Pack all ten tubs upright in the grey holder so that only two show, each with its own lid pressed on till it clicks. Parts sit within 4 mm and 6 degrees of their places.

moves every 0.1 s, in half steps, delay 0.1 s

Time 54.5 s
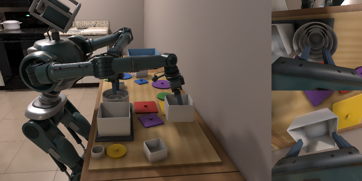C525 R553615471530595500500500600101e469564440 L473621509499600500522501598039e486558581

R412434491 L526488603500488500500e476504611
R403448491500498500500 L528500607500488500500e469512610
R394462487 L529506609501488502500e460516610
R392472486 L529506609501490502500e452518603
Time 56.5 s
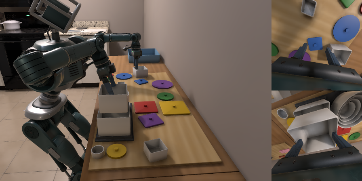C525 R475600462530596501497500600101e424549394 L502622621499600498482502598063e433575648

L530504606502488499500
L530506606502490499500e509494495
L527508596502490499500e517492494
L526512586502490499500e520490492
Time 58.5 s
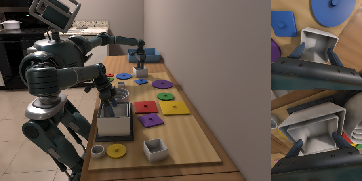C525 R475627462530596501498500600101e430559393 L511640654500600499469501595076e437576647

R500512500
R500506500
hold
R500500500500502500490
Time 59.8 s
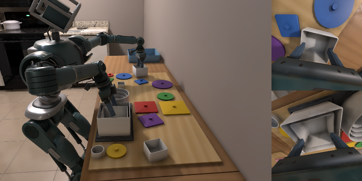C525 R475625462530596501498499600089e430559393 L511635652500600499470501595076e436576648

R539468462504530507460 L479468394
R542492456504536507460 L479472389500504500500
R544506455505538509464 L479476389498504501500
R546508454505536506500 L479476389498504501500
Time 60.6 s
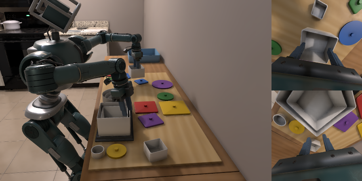C525 R493619444518598495546496589039e430557394 L502622606500600499476501597076e438573647

R544506455506538508500 L482474390500504500500
R545506457504536507500 L479474389498506501500
R545506457504536507500 L478476388
R543506457505536506500 L478476392498504501500
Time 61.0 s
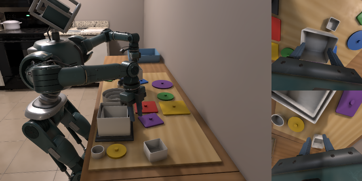C525 R502620435511599495568496573039e433558395 L497617583499600500479500598076e448568641

R544504455505538506500e526498516 L477474390500504500500e564464445
R545506457505536506500e528498519 L479474389500504500500e565460438
R545506457504536507500 L479474389498504501500e563462430
R543512457504536507500 L479474389498506501500e559464422
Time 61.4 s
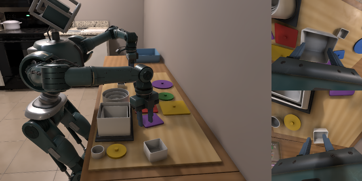C525 R512621426505600497585497552039e439558399 L493612560499600500482500598076e462561630

R539528462505532506500 L480476391
R533546467505526504500 L479476389500504500500
R521550480501516502500 L479474389500506500500
R510542493500508500500 L478474392e536468403
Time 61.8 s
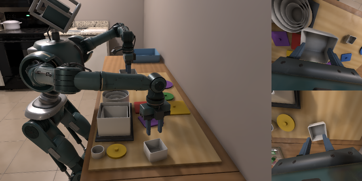C525 R519628418500600500595500532039e446562403 L489607537498600501485499599076e474554613

R502524499 L477474390497504499500e528468400
L477474390497504499500e519472398
L478476392498506501500e514478396
L478476392
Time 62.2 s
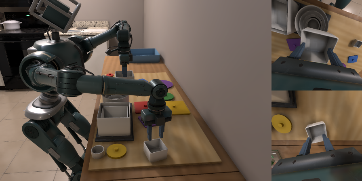C525 R520632418500600500595500530039e447565404 L485602517498600500488500599076e480548592

L479474389500504500500
L479474389499504498500
L479474389499506498500
L477478390e474490392
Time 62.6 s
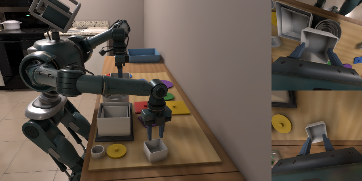C525 R520632418500600499595500531039e447564404 L480596491498600501492499600076e481545569

L478488392500504500500e468496393
L480502396497504499500e467508396
L483530410497504499500e474524414
L489554436e484532438
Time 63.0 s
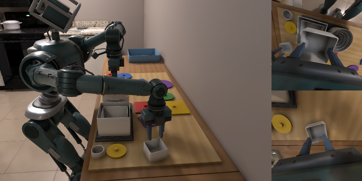C525 R520632418500600500595500531039e447564404 L475595469498600500495500600076e475544545

L495558464500502500500e494530467
L500546487
L501526497
hold
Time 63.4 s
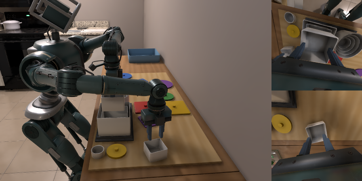C525 R520632418500600500595500531039e447564404 L474605462498600501496499600076e473550536

hold
hold
R502526499 L501522502
R502552499 L503546501
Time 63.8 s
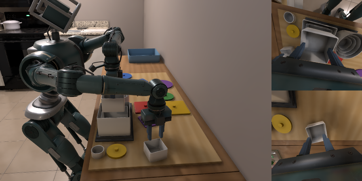C525 R520632418500600500595500531039e447564404 L474606462498600500496499600076e473551536

R501558497 L503572501
R502544499500498500500 L501582502
R500528500 L498584501e508534498
R500518500500500500515 L500578500
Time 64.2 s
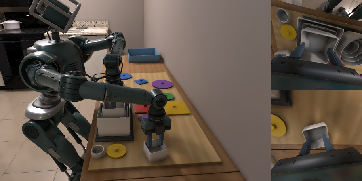C525 R520643418500600500595500531039e449569404 L474621462498600501496499600076e476557536

R500508500 L500558500
R500504500 L500540500
L500528500
L500520500499500498500
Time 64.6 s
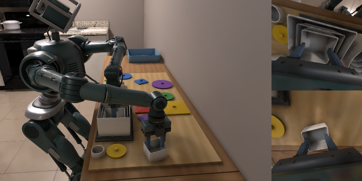C525 R520644417500600499595500531052e449570404 L474633462498600501496499600076e477563535

L500512500
L500506500
hold
hold
R500502500
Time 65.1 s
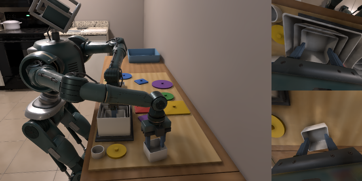C525 R520644418500600499595500531052e449570404 L474635462499600500495500600076e477565535

L500500500500500500490
hold
L500500500500500500494
hold
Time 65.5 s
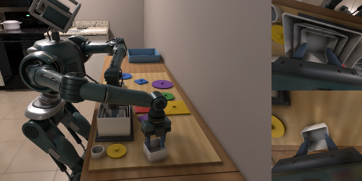C525 R520644418500600499595500531052e449570405 L474635462498600500495499600065e477565535

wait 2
R500474500 L500472500
R498444501 L501442502
R495412507 L502414508e497452515
R489400513500502500500 L502406521500500500460e500446527
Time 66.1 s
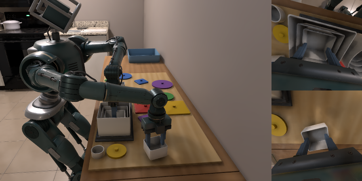C525 R520639417500600499595500531052e448568404 L475629462498600500495500600065e477562536

R480396522500504500500 L502426553500500500460e513450556
R468404530500506500500 L504460586500500500460e527466583
R453414544500508500500 L507488606500500500465e531476603
R442428557500510500500e468458490 L507504611
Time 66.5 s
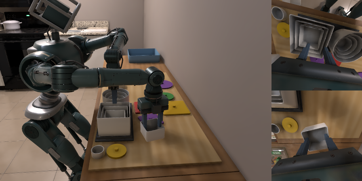C525 R516619422500600500596500528052e443559402 L475615472499600500496500600041e479552547

R431450567499512503500 L506512612501498502500
R426470574499514503500 L506512612
R422488576501514502500 L508514613
R422498576500514500500 L507514611
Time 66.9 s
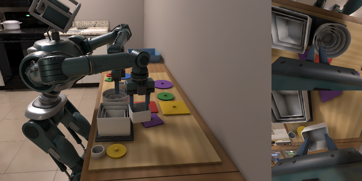C525 R502607435500600499598500520052e436552399 L476616495499600499495501600015e483551570

R420504577501516502500e485486497 L506514612e490502608
R421504579501516502500e490480503 L507514614
R427506573501514502500 L506512612
R435510565501512502500 L504512613
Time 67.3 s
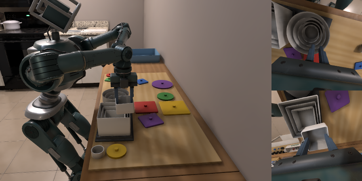C525 R486607450500600499600500510052e433549398 L477618518499600499495501600015e482552593

R452514547 L505510610
R470518529502504499500 L503512611502498499500
R487512514 L502512609
R496504505501502502500 L501512612e426526601
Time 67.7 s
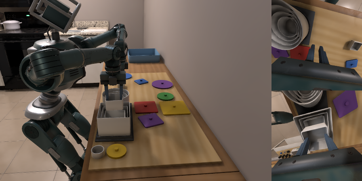C525 R475610461500600499600500504052e433548399 L478621542499600499494501600015e473556616

R499500503 L499512613501498502500e416530595
L499512611e408536588
R500500500 L494512611
L490510608
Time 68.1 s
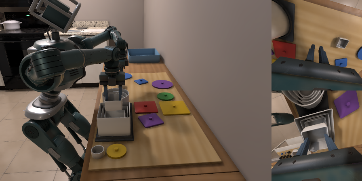C525 R475611461499600499600501503052e434548400 L478623562499600499493501600015e455563636

L488512607
L490518607
R500500500 L488534591
L492548572
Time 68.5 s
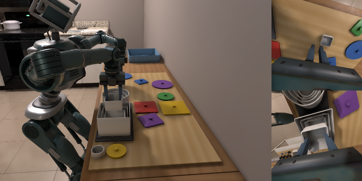C525 R475611461499600499600501503052e434548400 L476626584499600498493501600015e432574649

L495550543
L498540519
L501522506
L501508502
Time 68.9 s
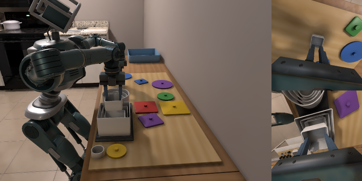C525 R475611461499600499600501503052e434548400 L474636597499600499493501600015e422579651

hold
hold
hold
R500534500 L500526500500498500500
R500570500 L499552498
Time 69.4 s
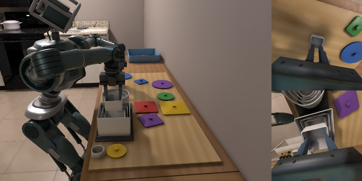C525 R475611461499600499600501503052e434548400 L474637597499600499493501600015e422579651

R500598500e522534500 L500556500
R501602502e523530502 L502544499
R500586500 L500528500
R500564500 L500516500500500500515
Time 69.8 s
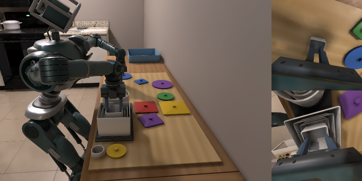C525 R475629461499600499600501503052e438554400 L474647597499600499492501600015e423579651

R500538500501500497500 L500508500
R500524500 L500506500
R500512500
R500506500
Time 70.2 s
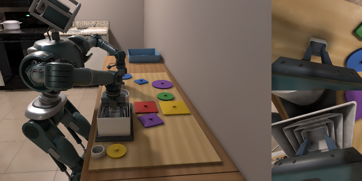C525 R475638461500600499600500503052e441558400 L474649597499600499492501600028e424579651

hold
R500502500500500500490
hold
hold
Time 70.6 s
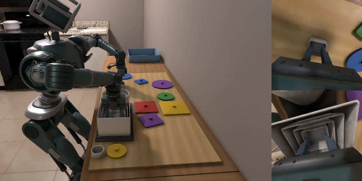C525 R475639461500600499600500503047e441558400 L474649597499600499492501600028e424579651

hold
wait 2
R500474500 L499470498
R500444500 L500436496
R500418500 L503406487
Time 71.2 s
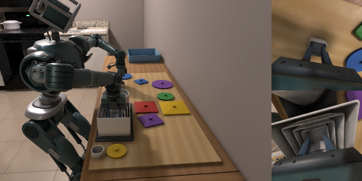C525 R475638461500600499600500503042e440558400 L474647597499600499492501600028e423579651

R499408494500498500500e471462497 L503396476
R493418465498490501500 L507394456
R484442434498480501469 L509406435e570458482
R478470410501474502500 L512432410500502500500e592440469
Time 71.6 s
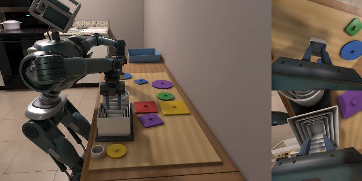C525 R474620459500600499600500506042e433552398 L475627592499600499492501600028e427577650

R476486400501472502500 L513460394
R476492396500470500500 L510480384
R477492397497470499500 L508490384
R477494397498470501500 L507496382
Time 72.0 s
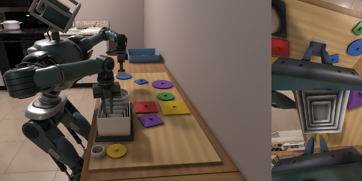C525 R470615439500600500597500526014e415559388 L477617572499600500493500600028e448564641

R477494397498470501500 L503498379e592452403
R478494405498472501500 L500496378e583458394
R480494418497474499500 L500496381e570464392
R486496438498480501500 L498496382497502499500
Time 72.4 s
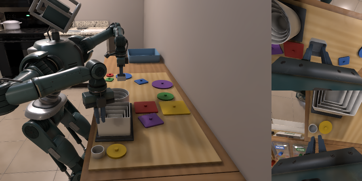C525 R465614421500600500590500544011e399570383 L478616550499600500493500600028e468554621

R491498455500488500500 L497496380
R495498478500494500500 L494496379
L493496378e532486378
L494496379e521490379
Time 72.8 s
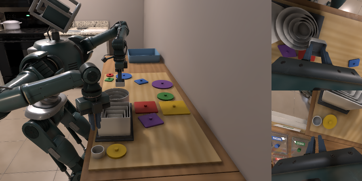C525 R462614409500600500584500555011e393574383 L477615523499600500494500600028e480550597

L494496379498502501500e510494380
L493496382
L495496381
L495496381
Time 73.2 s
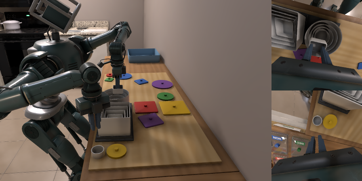C525 R462613409500600500584500555011e394574383 L476614498498600500495500600028e483548572

L492496380499502498500
L493496386e470510394
L495500399e467512405
L500508426
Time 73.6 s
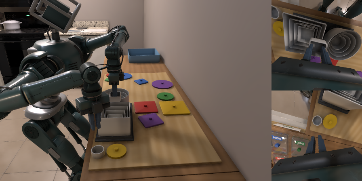C525 R462613409500600500584500555011e394574383 L474613473498600501495499600028e479551548

L499514451
L502510479
R500500500 L503504492
hold
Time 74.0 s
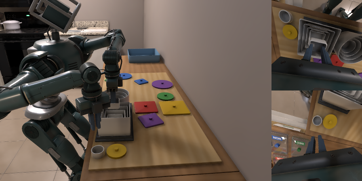C525 R462613409500600500584500555011e394574383 L474615462498600500495500600028e475554537

hold
L501532502
L501566502
L500594500e509542495
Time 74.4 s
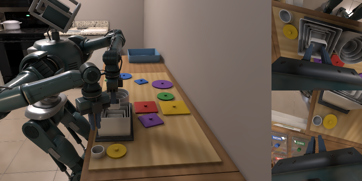C525 R462613409500600500584500555011e394574383 L474617462499600500495500600028e475555537

L500600500e507546492
L500584500e504542491
L500560500e502528495
L502538499
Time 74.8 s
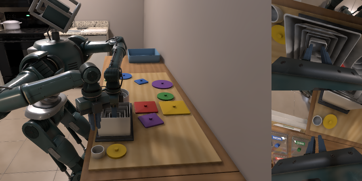C525 R462613409500600500584500555011e394574383 L474636462498600500495500600028e476564535

L500524500
L500512500
L500506500
L500504500
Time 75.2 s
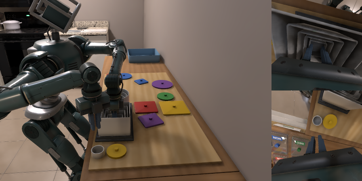C525 R462613409500600500584500555011e394574383 L474642462498600500495500600028e477567534

hold
hold
L500500500500500500490
hold
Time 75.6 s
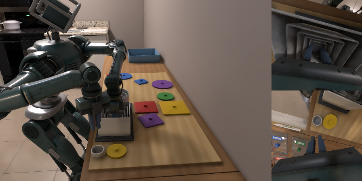C525 R462613409500600500584500555011e394574383 L474643462498600500495500600028e477567534

hold
hold
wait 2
L500472500
R499502503 L500440500
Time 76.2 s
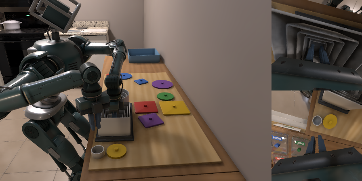C525 R462613409500600500584500555011e394574383 L474642462498600500495500600018e477567534

R495514516 L500410500
R490532530 L500398504e495446516
R490556537 L504398525500502500500e501440533
R489574535 L506414551500502500514
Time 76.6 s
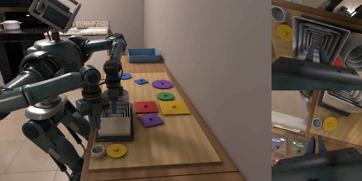C525 R461618413500600500584500555011e393574383 L474623463499600500495500600018e476559536

R493576526 L510450580500504500500
R497570515 L512482602501504502500
R499552507 L514504610501504502500e527486605
R499536503 L514510614501504502500
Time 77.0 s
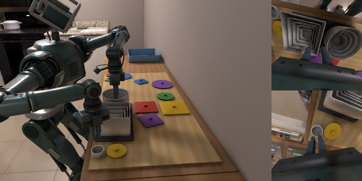C525 R460633417500600500584500555011e393576383 L476614480499600499498501600032e480551552

R500518500 L513510613500506500500
L513512613503506501500
L513512613503504501500
L513512613501504502500e490506608
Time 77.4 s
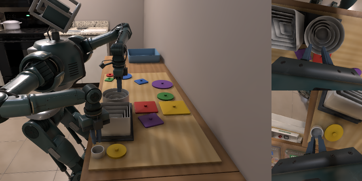C525 R460637418500600500584500555011e394576383 L479616504499600499502501600032e483550575

R500500500 L513512613500506500500e481506611
L513512613e473510610
L512510611503504501500
L511510613503504501500
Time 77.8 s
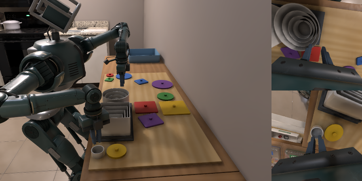C525 R460637417500600500584500555011e393576383 L481618527499600499505501600032e480552599

L509512614501506502500
L505512614500506500500
L501510612502506499500
L499510611e420528590
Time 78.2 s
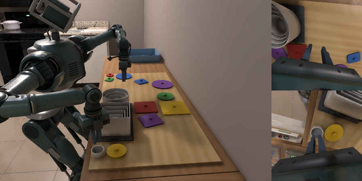C525 R460637418500600500584500555011e393576383 L483621551499600498509502600032e469558622

L495510613503504501500e412532583
L492510612501506502500e406538575
L485510611501506502500
L481508611500504500500
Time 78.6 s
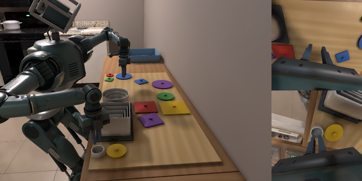C525 R460637417500600500584500555011e393577383 L481623571499600499513502599032e450565640

L473510609502504499500
L466510605502506499500
L455510602
L446508597503504501500
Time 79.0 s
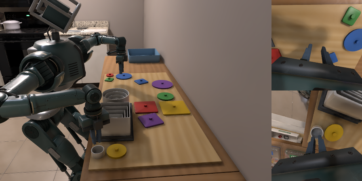C525 R460637417500600500584500555011e393576383 L475625596499600498517502599032e426577650

L438508595503504501500e376566499
L433508588500506500500e376554485
L429512586500506500500e375526476
L429516586e377494471
